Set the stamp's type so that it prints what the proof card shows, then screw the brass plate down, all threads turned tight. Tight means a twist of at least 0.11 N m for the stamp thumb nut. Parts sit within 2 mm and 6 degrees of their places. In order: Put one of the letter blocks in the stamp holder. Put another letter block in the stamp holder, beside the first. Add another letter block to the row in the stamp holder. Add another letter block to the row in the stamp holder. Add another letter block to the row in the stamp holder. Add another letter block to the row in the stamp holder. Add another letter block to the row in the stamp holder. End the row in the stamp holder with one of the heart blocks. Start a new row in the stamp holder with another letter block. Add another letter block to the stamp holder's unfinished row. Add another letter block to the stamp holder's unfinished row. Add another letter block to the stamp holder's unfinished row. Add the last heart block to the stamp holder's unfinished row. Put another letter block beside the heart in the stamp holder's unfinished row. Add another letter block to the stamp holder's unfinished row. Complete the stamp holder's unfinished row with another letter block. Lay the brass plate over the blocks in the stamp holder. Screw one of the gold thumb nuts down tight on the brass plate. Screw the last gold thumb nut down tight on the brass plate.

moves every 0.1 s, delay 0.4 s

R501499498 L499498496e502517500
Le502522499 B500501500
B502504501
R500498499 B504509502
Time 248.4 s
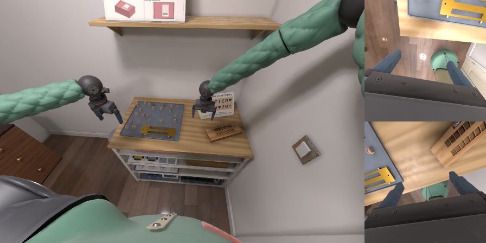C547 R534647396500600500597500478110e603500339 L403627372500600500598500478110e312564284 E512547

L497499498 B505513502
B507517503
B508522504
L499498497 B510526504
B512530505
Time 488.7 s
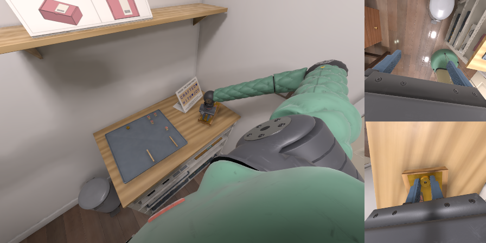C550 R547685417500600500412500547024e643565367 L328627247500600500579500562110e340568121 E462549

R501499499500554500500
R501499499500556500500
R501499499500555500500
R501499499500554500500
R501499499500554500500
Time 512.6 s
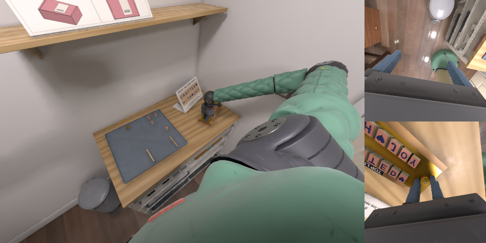C550 R547686417500600500538500408024e643565366 L328627247500600500579500562110e340567121 E462549

R500498499500513500500
R501498499500509500500
R501498499500505500500
hold
hold
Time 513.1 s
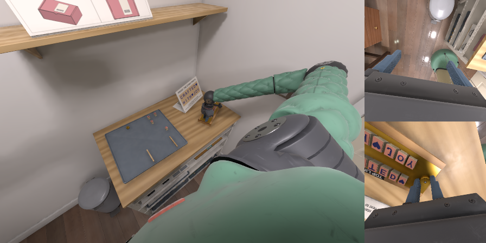C550 R547686416500600500524500403024e643565366 L328626247500600500579500562110e340567121 E462549

R500498499500501500510
hold
hold
hold
hold
R501496499
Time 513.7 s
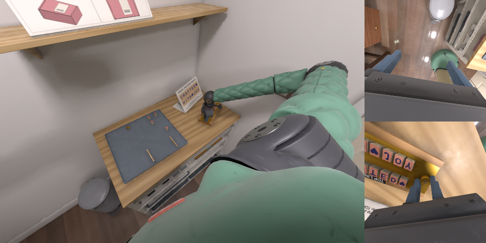C550 R547686416500600500516500401024e643565366 L328627247500600500579500562110e340567121 E462549

R500491499
R499485499
R494484499500499500506
R485485497500498500500
R472489495500496500500
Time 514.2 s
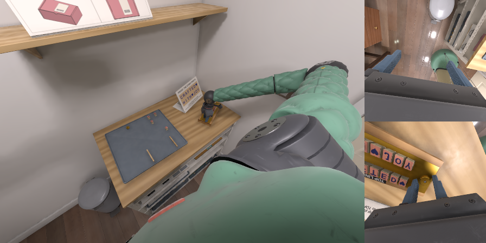C550 R547685416500600500515500401034e643565366 L328627247500600500579500562110e340567121 E462549

R458494495500493499500
R447498495500490500500
R441499493500487500500e465544520
R438499492500484500500e460543521
R437498492500482500500e455543521
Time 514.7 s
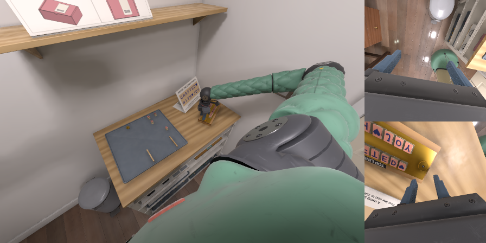C550 R537678416500600500520500402040e642566367 L328627247500600500579500562110e340567121 E462549

R435499491500480500500e452543520
R436499492501480500500e448539519
R436499492501480500500e445536518
R436498493500479501500e443531517
R435498492500479501500e440528516
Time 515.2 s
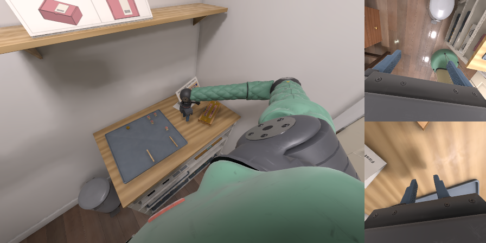C550 R504678412500600499547499412040e624588377 L328627247500600500579500562110e340567121 E462549

R438499493500480500500e439523515
R437499493500479500500e436521513
R436498493500479501500e436517511
R437498493501480501500e436513509
R437499492501480500500e433511506
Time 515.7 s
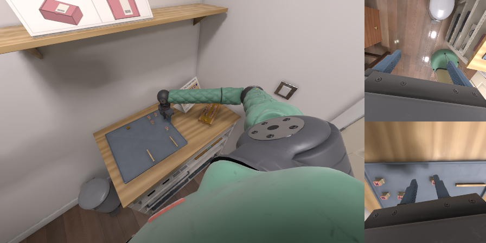C550 R469679408500600500577500436040e596606386 L329627247500600500579500562110e341567121 E462549

R438498493500481500500e433508504
R436498492500481501500e432506502
R439499494500484501500e435504499
R441499494500487501500e436502496
R448500494501490501500
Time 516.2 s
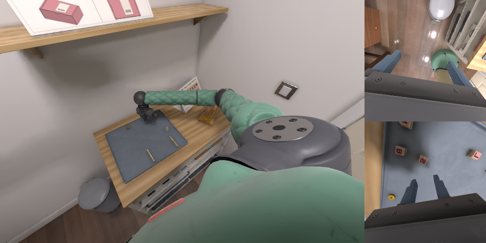C550 R434679405501600500595499470040e564614392 L329627247500600500579500562110e341567121 E462549

R461503495501494501500
R474506496500496500500
R487508498
R496508500
R500505500501500501500
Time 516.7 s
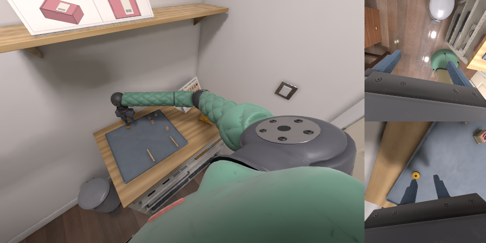C550 R403679402500600500600500495040e532615392 L330627247500600500579500562110e342567121 E462549

R501501500
hold
R501499500
hold
hold
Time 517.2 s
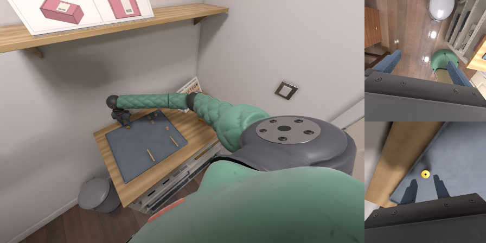C550 R397683401500600500600500498040e523616389 L330627247500600500579500562110e342566121 E462549

hold
hold
R503498500
hold
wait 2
R501503500
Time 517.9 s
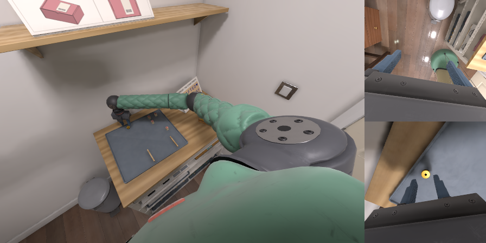C550 R397683401500600500600500498040e524616389 L330627247500600500579500562110e342567121 E462549

R502509501
R502515500
R501518500
R501517500e491505495
R502511500
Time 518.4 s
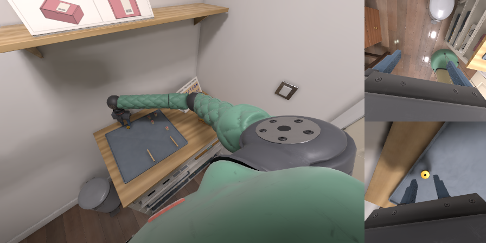C550 R398684402500600500600500498040e524617389 L330627247500600500579500562110e342567121 E462549

R502504500
hold
hold
R501499500500500500474
hold
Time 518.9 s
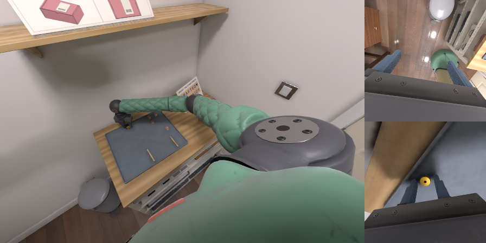C550 R398693402500600500600500498040e523619387 L330627247500600500579500562110e342567121 E462549

hold
hold
hold
hold
hold
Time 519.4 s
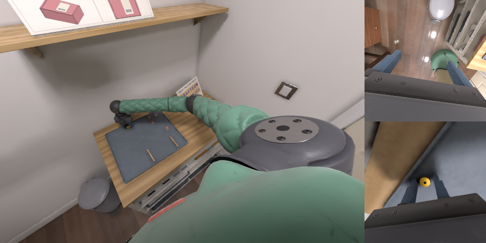C550 R398693402500600500600500498027e523620387 L330627247500600500579500562110e342567121 E462549

hold
R501494499
R501487500
R502475500
R504465500
R512465503499499500500
R521472507499498500500e513487509
R534482513500497500500e526489510 Le501509501
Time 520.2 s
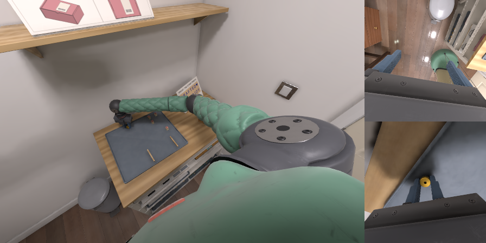C550 R398691402500600500600500498024e523619388 L330627247500600500579500562110e342567121 E462549

R545492516500495500500e535493508
R555498520500493500500e544494507 L502498496
R559499522499491500500e548491506
R561499522499489500500e549489504
R560499522500487500500e548488502
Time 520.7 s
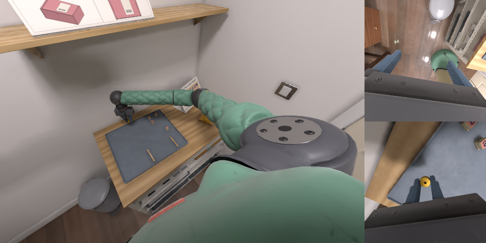C550 R406676405500600500600500500024e533613393 L330627247500600500579500562110e342567121 E462549

R561499522500486500500e548487500
R560499521500485500500e545485499
R560499522500484500500e544483498
R562499522500483500500
R561499522500484500500
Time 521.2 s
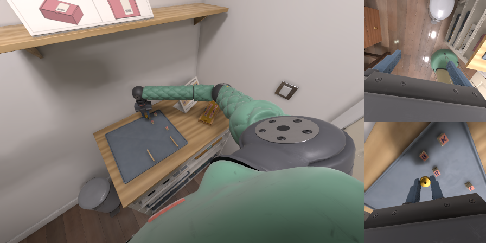C550 R437676416500600500598500519024e562607395 L329627246500600500579500562110e341567120 E462549

R561499523500484499500
R561499523499484499500
R560499522500484500500e536480491
R561499522500483500500e535479490
R560499522500483500500e531481490
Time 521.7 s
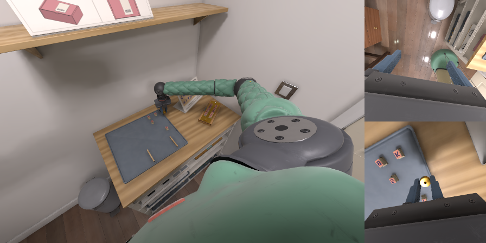C550 R469676428499600500588500547024e589597393 L329627246500600500579500562110e341567120 E462549

R561499522500484500500
R560498522500484500500
R560498521500484500500
R560499521500484500500
R560499522500484500500
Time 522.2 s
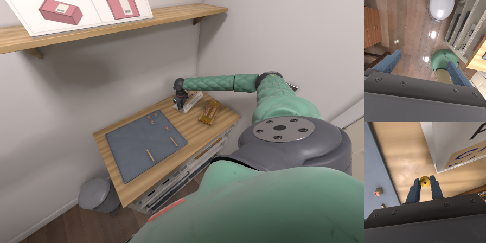C550 R502677440500600500569500572024e611585387 L329627246500600500579500562110e341567120 E462549

R559498521500485500500
R559499521501487500500
R559498521501489500500
R557498520500491499500
R553498519500493500500
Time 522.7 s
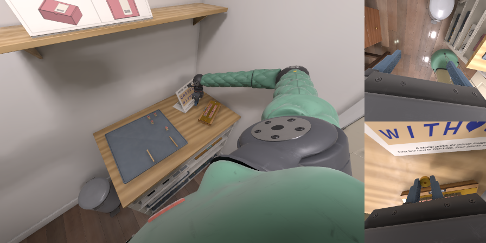C550 R534676452500600499544501590024e627575379 L328627246500600500579500562110e340567120 E462549

R543498515501496500500
R533498511501497499500
R519498506
R509498502
R503498500500500500500
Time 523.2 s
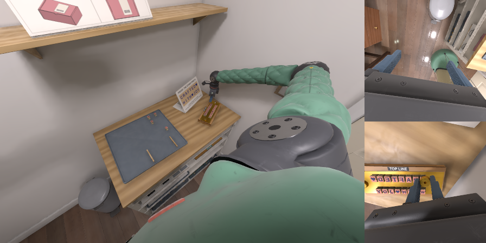C550 R565677464500600499525501597024e635568373 L328627246500600500579500562110e340568120 E462549

hold
hold
hold
hold
R499498498
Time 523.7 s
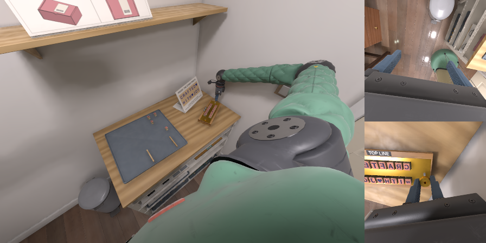C550 R575677467500600500523500597024e637567371 L328627246500600500579500562110e340568120 E462549

R498497497
R498497497
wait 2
R501502498
R502506498
R501509498e493504506
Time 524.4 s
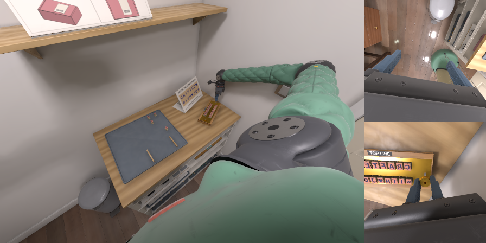C550 R575677467500600500523500597024e637567371 L328627246500600500579500562110e340568120 E462549

R500511499e493505505
R500508500
R501508498
R500504498 L500499496
R500502498
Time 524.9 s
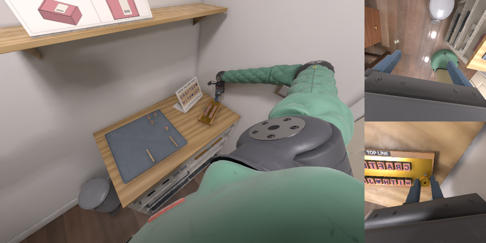C550 R575680466500600500523500597024e636567372 L328627246500600500579500562110e340568120 E462549

R500501499
R500501499
R499503499
R499505499
hold
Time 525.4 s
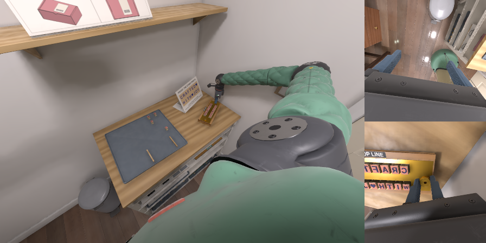C550 R575684467500600500523500597024e635569372 L328626246500600500579500562110e340567120 E462549

hold
hold
R500501499
R501494499
R501483498
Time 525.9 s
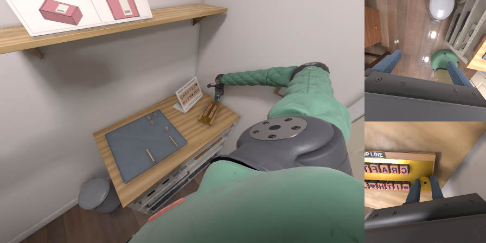C550 R575684467500600500523500597024e635569373 L328627247500600500579500562110e340568121 E462549

R500478498
R500480498 L500499495
R500485499
R499492499
hold
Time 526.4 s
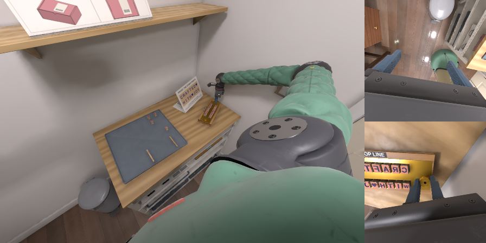C550 R575681466500600500523500597024e636568372 L328626246500600500579500562110e340567120 E462549

hold
hold
R501501498
R501504498
R500508498
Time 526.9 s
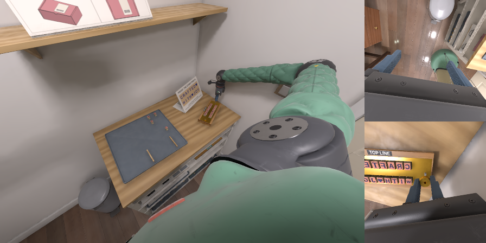C550 R575677467500600500523500597024e637566371 L328626247500600500579500562110e340567121 E462549

R500510499
R500509499
R501507499
R501505499
R500503498
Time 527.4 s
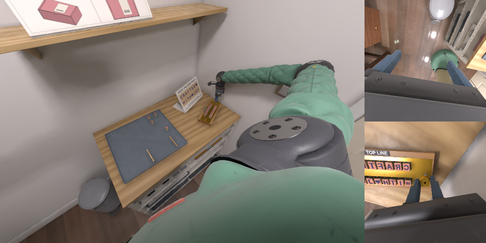C550 R575680467500600500523500597024e636567372 L328626247500600500579500562110e340567121 E462549

R500501498
R500501499
R500503499
R500504499
R500505499
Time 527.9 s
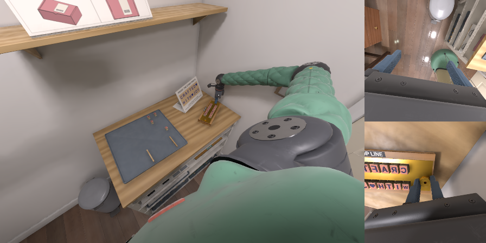C550 R575684467500600500523500597024e635569372 L328626247500600500579500562110e340567121 E462549

hold
hold
R500501499
R500496499
R500487499
R500479499
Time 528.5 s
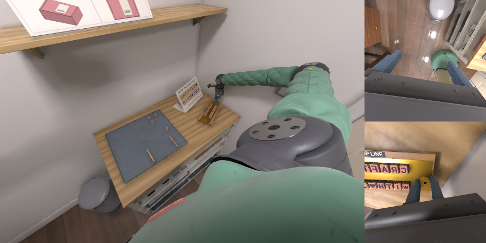C550 R576684467500600500523500597024e635569373 L328627247500600500579500562110e340568121 E462549

R500480498
R500485498
hold
R500496499
hold
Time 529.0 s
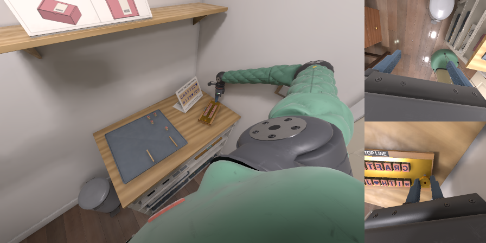C550 R575679466500600500523500597024e636567371 L328626246500600500579500562110e340567120 E462549

hold
R499503498
R499509498
R499512499
R500511499
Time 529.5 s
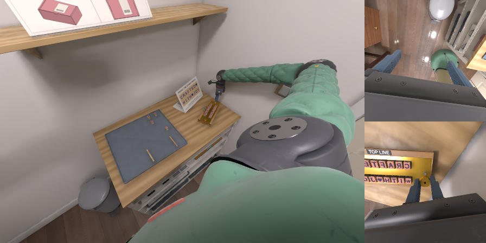C550 R575677467500600500523500597024e637566371 L328626247500600500579500562110e340567121 E462549

R500508499
R500505499
hold
hold
hold
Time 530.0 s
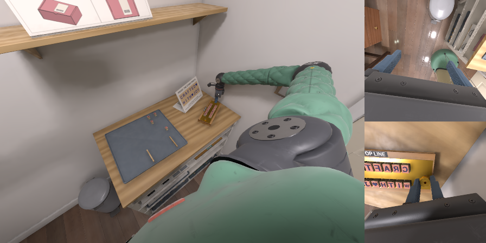C550 R575683467500600500523500597024e636568372 L328626247500600500579500562110e340567121 E462549

R500499499
R500500499
R500501498
R500502498
hold
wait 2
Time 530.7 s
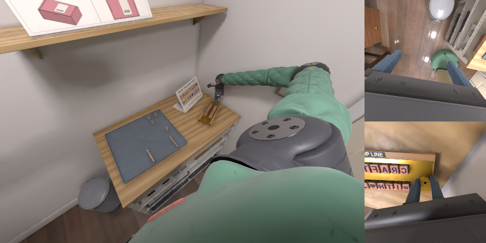C550 R575684467500600500523500597024e635569372 L328627247500600500579500562110e340567121 E462549

R500499498
R500500499
R500501499
R500501499
hold
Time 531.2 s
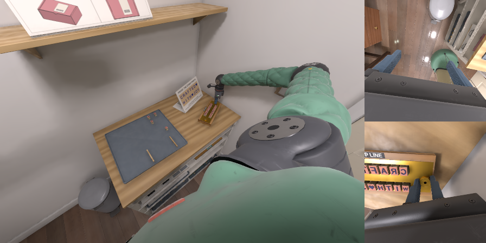C550 R575685466500600500523500597024e635570372 L328626247500600500579500562110e340567120 E462549

hold
R500502499
hold
R501502498
R500502498
R499502499
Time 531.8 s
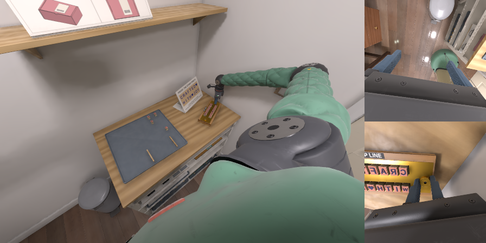C550 R575686467500600500523500597024e635570373 L328627247500600500579500562110e340568121 E462549

hold
R500501499
R500501500
hold
R501502500
R502502499
R501501499
R501501499
R502502498
R501502497
hold
R500501497
R499502497
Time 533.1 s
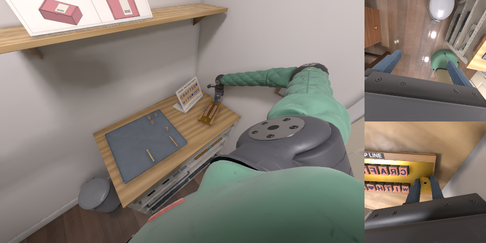C550 R575686467500600500523500597024e635570373 L328627247500600500579500562110e340568121 E462549

R499502496
R499502497
R498501497
R497502498
hold
R498502499
R498501500
hold
R498502501
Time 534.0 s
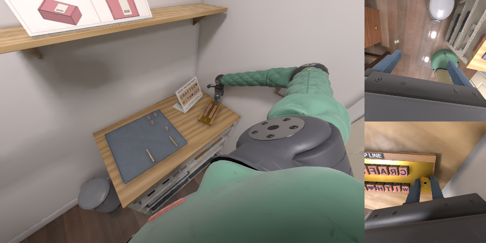C550 R575686467500600500523500597024e635570373 L328626247500600500579500562110e340567121 E462549

R499501502
hold
R500501502
R501501500
R501501499
R502501497
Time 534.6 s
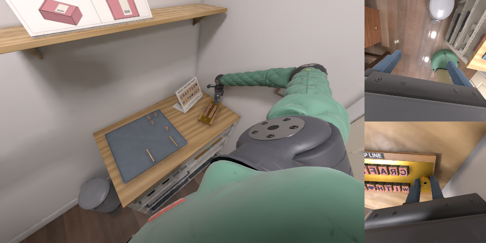C550 R575686468501600499523500597024e634571374 L328627247500600500579500562110e340568121 E462549

hold
R501502496
hold
R502501497
R502501496
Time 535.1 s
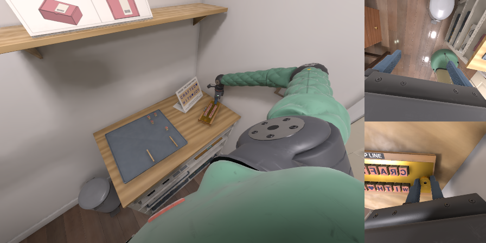C550 R575686467500600500523500597024e635570373 L328627247500600500579500562110e340568121 E462549

R502502495
R502502494
hold
hold
R500502495
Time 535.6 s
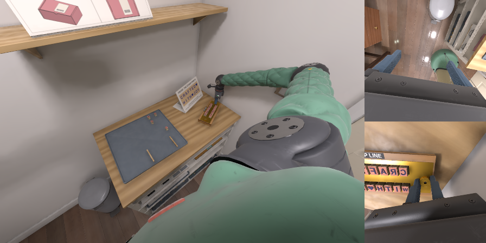C550 R575686467500600500523500597024e635570372 L328627247500600500579500562110e340567121 E462549

R499502494
R498502494
R500498499500500500500
hold
hold
hold
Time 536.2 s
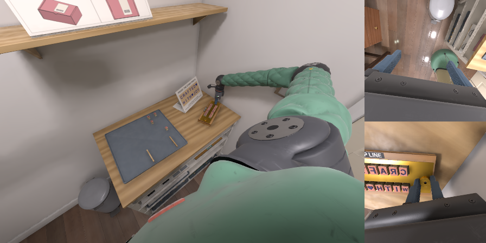C550 R575686466500600501523499597024e636570372 L328626247500600500579500562110e340567121 E462549

hold
R500498499500512500500 Le499500501
R500498499500525500500
R500498499500538500500
R500498499500548500500
R500498499500553501500
R500498499500554501500
